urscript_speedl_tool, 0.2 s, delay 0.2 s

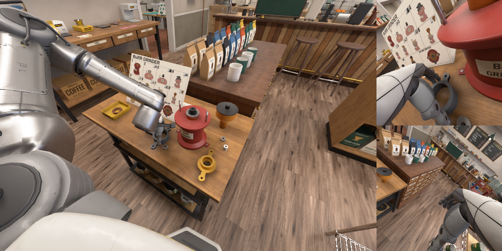R 500 103 76, 0 100 0, 42 0 91, 104, tips 9 -10 133, 25 112 135, 7 113 135, -11 113 131. L -137 520 449, 0 100 0, 9 0 -100, 92, tips 10 3 134, 26 -105 136, 7 -105 136, -11 -43 71. Base. Head 25 45. Camera 547, 0 71 70, 100 0 0

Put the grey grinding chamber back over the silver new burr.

speedl(in_tool([0.000, 0.000, 0.000, 0.00, 0.00, 0.00]), a=5) # right
rq_move(0) # right
set_thumb([0.000, 0.000, 0.000]) # right
set_index([0.000, 0.000, 0.000]) # right
set_middle([0.000, 0.000, 0.000]) # right
set_ring([0.000, 0.000, 0.000]) # right
speedl(in_tool([0.000, 0.000, 0.000, 0.00, 0.00, 0.00]), a=5) # left
rq_move(49) # left
set_thumb([0.001, -0.008, 0.000]) # left
set_index([0.000, 0.010, 0.000]) # left
set_middle([0.000, 0.010, 0.000]) # left
set_ring([0.000, 0.000, 0.000]) # left
set_base([0.000, 0.000, 0.00])
set_head([0.00, 0.00])
